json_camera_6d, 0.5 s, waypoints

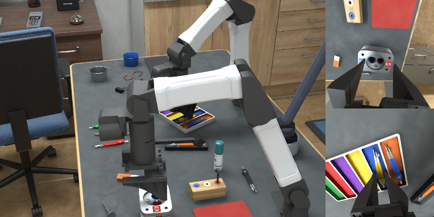R 93 23 1545, 0 86 50, 51 43 -75, 21. L 2 188 1059, 3 88 48, 6 48 -88, 75. Camera 815, -1 -87 -50
{"right": {"position": [0.093, 0.023, 1.545], "rotation": [0.863, -0.256, 0.435, 0.505, 0.433, -0.747], "gripper": 0.021}, "left": {"position": [0.002, 0.188, 1.059], "rotation": [0.998, -0.051, 0.037, 0.057, 0.475, -0.878], "gripper": 0.075}}

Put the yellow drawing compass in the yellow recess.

{"right": {"position": [0.094, 0.027, 1.546], "rotation": [0.864, -0.257, 0.434, 0.504, 0.429, -0.750], "gripper": 0.003}, "left": {"position": [0.002, 0.188, 1.059], "rotation": [0.998, -0.051, 0.037, 0.057, 0.475, -0.878], "gripper": 0.075}}
